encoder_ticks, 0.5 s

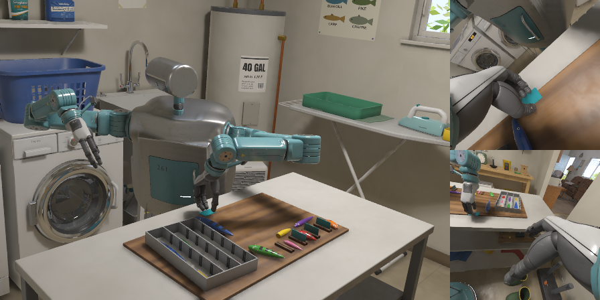R joints 108 71 -61 126 111 -69 39, 439 -171 151, -24 41 -88, 87 50 0, 96, tips 15 -12 123, 21 106 124, 4 106 125. L joints 127 59 -99 120 123 -79 -61, 418 210 33, 12 19 -97, 49 84 22, 25, tips 15 -27 124, 24 -67 125, 7 -67 125. Torso joints 134. Base. Camera 1762 556 674, -93 -21 -31, -25 97 7
3282,2854,1359,3485,3311,1266,2496,96,15,-12,123,21,106,124,4,106,125,3491,2715,918,3419,3446,1153,1357,25,15,-27,124,24,-67,125,7,-67,125,134,0,0,2048

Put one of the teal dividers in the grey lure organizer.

3284,2853,1360,3485,3312,1265,2497,96,15,-12,123,21,106,124,4,106,125,3482,2717,904,3424,3431,1169,1352,25,14,-27,125,24,-68,125,7,-68,125,134,0,0,2048
